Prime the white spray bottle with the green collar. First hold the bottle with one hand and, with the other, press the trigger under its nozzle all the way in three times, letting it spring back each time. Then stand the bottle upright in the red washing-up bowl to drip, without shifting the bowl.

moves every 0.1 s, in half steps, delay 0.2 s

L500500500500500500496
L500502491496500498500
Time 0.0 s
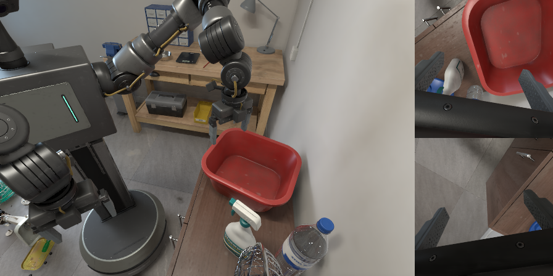C543 R429621300500600500585500553110e373517300 L518607367500600500585500553110e501522425

L498506477490498493489
L498512459482498487500
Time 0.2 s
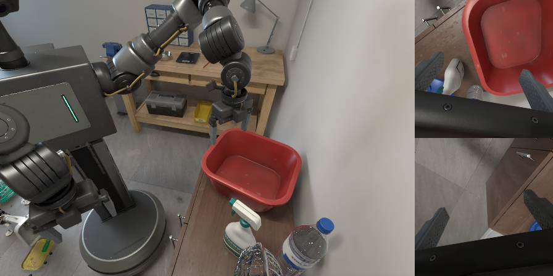C543 R430621300500600500585500553110e373517300 L518608366500600499585500553106e501522425

L499516444473496482492
L500516436469496481500
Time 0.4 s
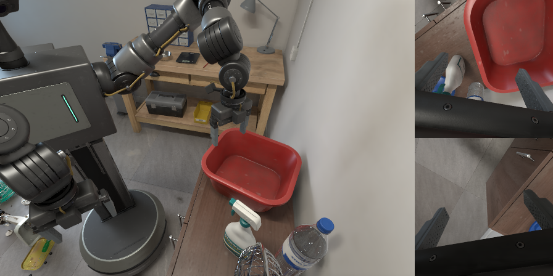C543 R430621300500600500585500553110e373517300 L518609363505600494584499554099e501523426

L499516433468496478493
L500516431468496478500
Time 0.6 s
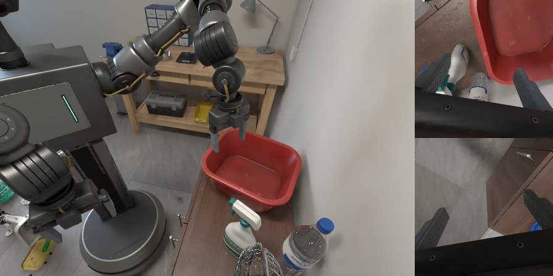C543 R430621300500600500585500553110e373517300 L518611356511598484583499555091e503525427

L498516430468496478492
L498514430468496480500
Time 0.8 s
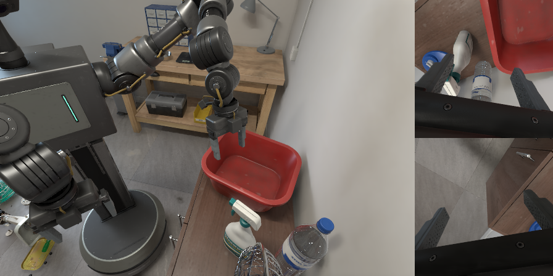C543 R430621300500600500585500553110e373517300 L519612350519595474583498556084e504527426

L498516430468496480493
L499516433468496480500
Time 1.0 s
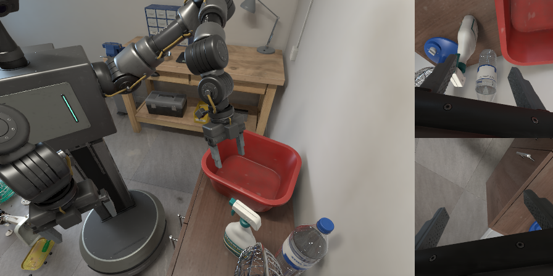C543 R430621300500600500585500553110e373517300 L519614343527590465582498558076e505528424

L499514433467496477492
L499512433468496478500
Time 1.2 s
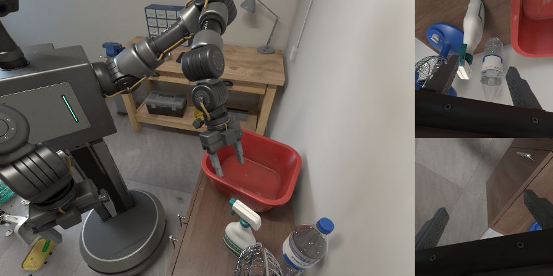C543 R430621300500600500585500553110e373517300 L519616336533583456581499559069e507530420

L498512435468496478497
L499510444473496482500
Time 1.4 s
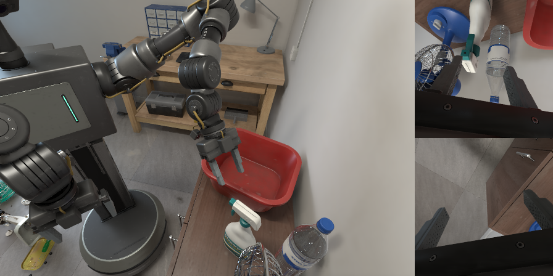C543 R430621300500600500585500553110e373517300 L519617329540575448580499561061e508532415

L499508457478496485500
L498504472487498491500
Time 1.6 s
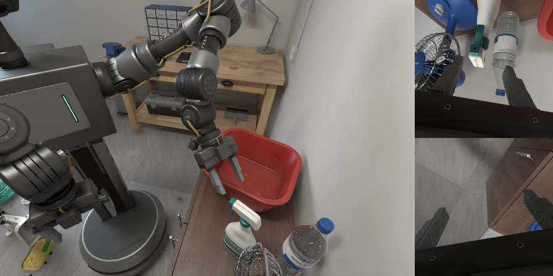C543 R430621300500600500585500553110e373517300 L519618323546567442579500562058e509534410

L498502490494500495500
hold
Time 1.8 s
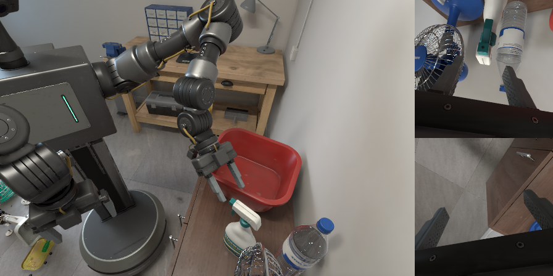C543 R430622300500600500585500553110e373517300 L519619320549563439578500563058e510535406

L499500502
hold
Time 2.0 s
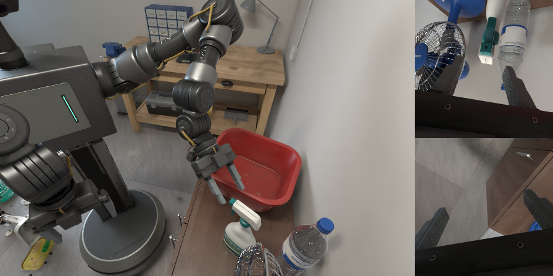C543 R430621300500600500585500553110e373517300 L519619320549562439578500563058e510535406

L502502496500498500497
L510508489496494498500
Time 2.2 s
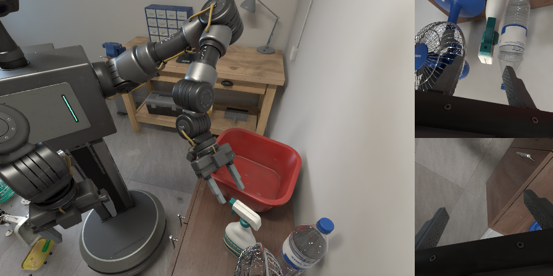C543 R430621300500600500585500553110e373517300 L519619320549562439578500563058e510535406

L518514482494490495500
L521518479493486492494
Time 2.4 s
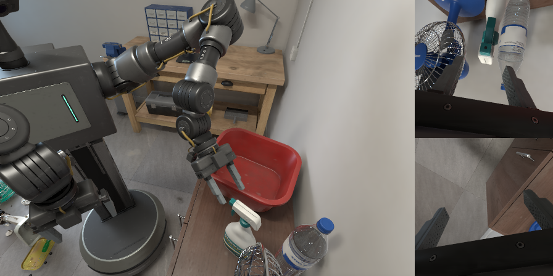C543 R430621300500600500585500553110e373517300 L519619319551561439577500564055e510535404

L522518477493486492500e499520446
L519520476492486494500e524562469
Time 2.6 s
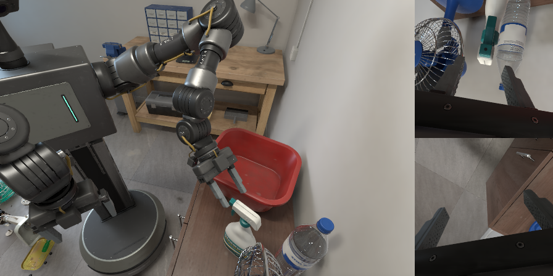C543 R430621300500600500585500553110e373517300 L522621317555558440574500567049e510536399

L527522477492486494496e542606487
L539528475493484492500e538610485
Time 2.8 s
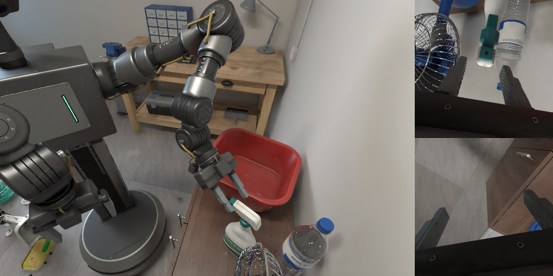C543 R429622300500600500585500553110e373517300 L524623314559555441571500571049e511541395

L543530472493486492500e520580477
L535524470495492496500e505534480
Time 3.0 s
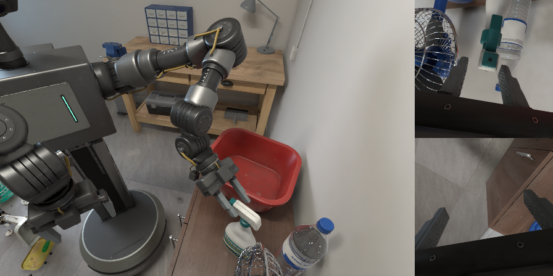C543 R429621300500600500585500553110e373517300 L527626312563552443567500574045e515552394

L520514477e499508488
hold
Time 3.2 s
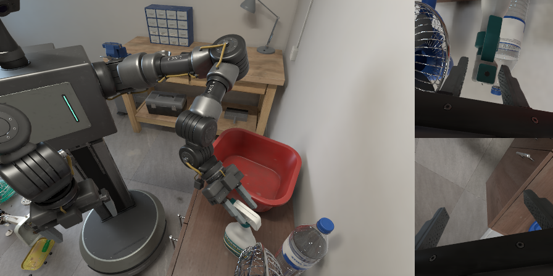C543 R430622300500600500585500553110e373517300 L531629309566550445564500577045e516557391

hold
L499500502
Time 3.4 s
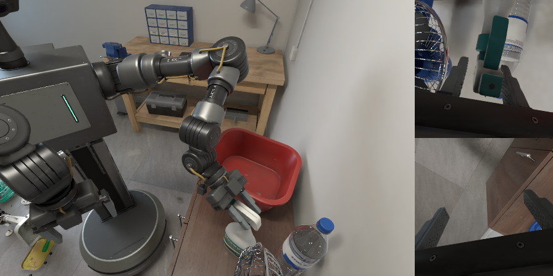C543 R429622300500600500585500553110e373517300 L533629308567550445564500577045e516557391

L502502501500500500460
L500502500500500500460
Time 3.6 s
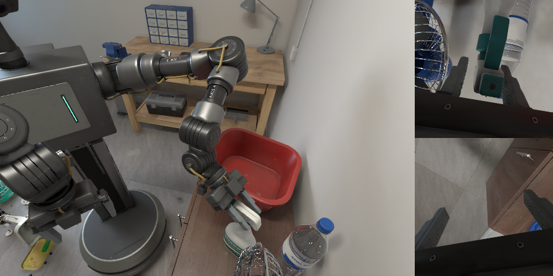C543 R430621300500600500585500553110e373517300 L532629308566550444564500577045e516557391

L498498499500500500460
hold
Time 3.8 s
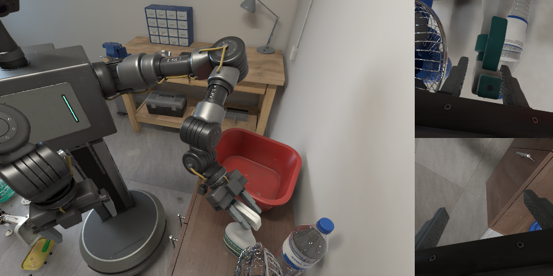C543 R430621300500600500585500553110e373517300 L533630308567550445564500577044e516557391

L500498500500500500470
hold
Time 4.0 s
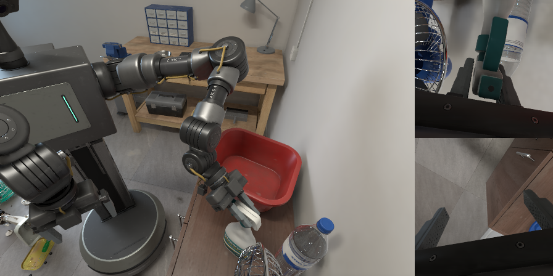C543 R430621300500600500585500553110e373517300 L533629308566550445564500577024e516557391

hold
hold
hold
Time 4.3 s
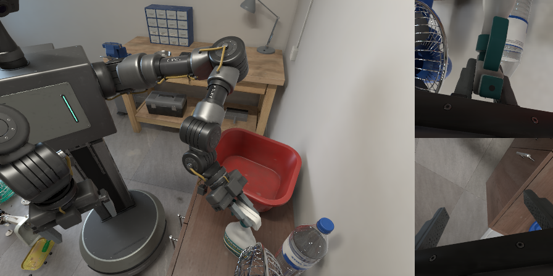C543 R430621300500600500585500553110e373517300 L533629308566550445564500577024e516557391

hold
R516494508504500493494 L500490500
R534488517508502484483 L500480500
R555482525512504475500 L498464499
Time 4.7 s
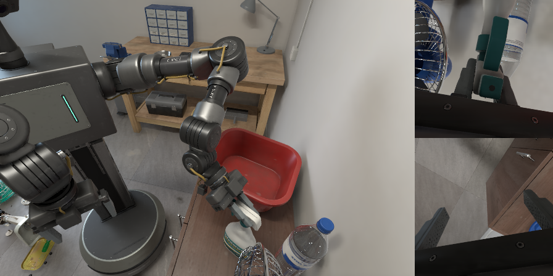C543 R430621300500600500585500553110e372517300 L533629308566550445564500577024e516557391

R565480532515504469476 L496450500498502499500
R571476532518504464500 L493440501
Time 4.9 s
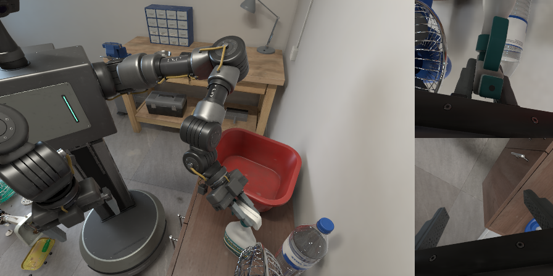C543 R434620302507600503585492552099e371518297 L533628308566551445564500577024e516555391

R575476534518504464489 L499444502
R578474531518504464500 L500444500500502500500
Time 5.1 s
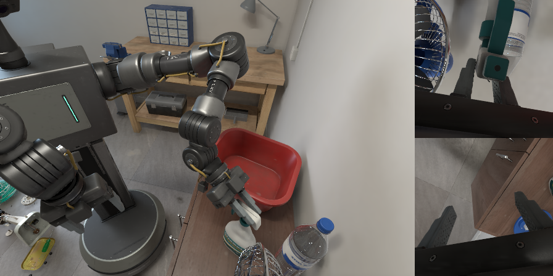C543 R441618305518598509584480550083e370520294 L532622308566550444565500576026e515552394

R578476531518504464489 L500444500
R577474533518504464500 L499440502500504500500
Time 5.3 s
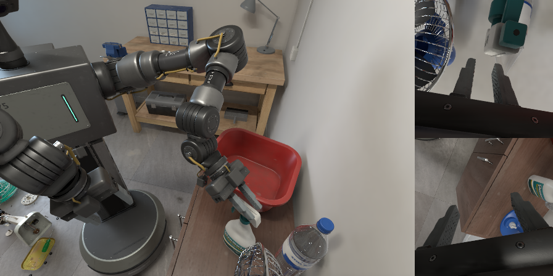C543 R449615309530594514582467547071e370522290 L532616308566550444565500576022e514548395

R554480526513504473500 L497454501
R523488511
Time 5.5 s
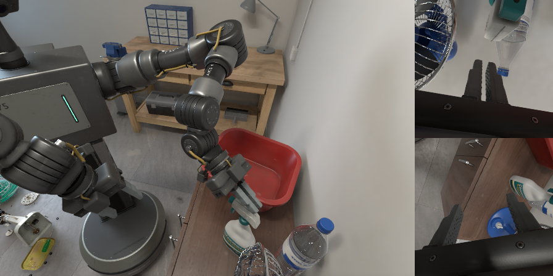C543 R457613312541589520578455544060e370525287 L532611308565550443566501575000e514545397

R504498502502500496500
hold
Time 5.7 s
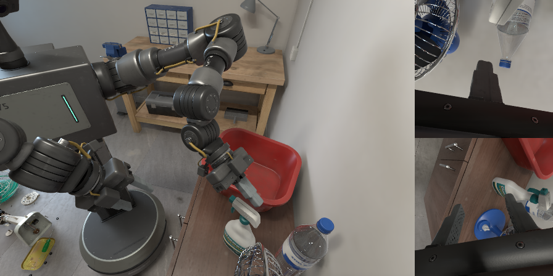C543 R461611314548585522574447541060e370526286 L532607308564550442567500575000e513544398

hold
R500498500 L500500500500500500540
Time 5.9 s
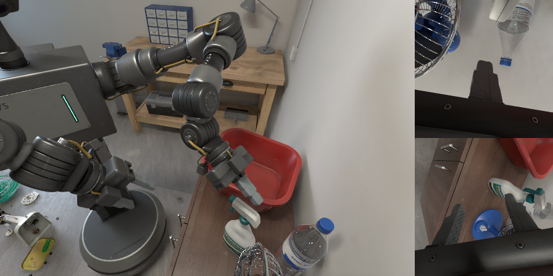C543 R461611314549584523574446541060e370527286 L532607308564550442567500575000e513544398

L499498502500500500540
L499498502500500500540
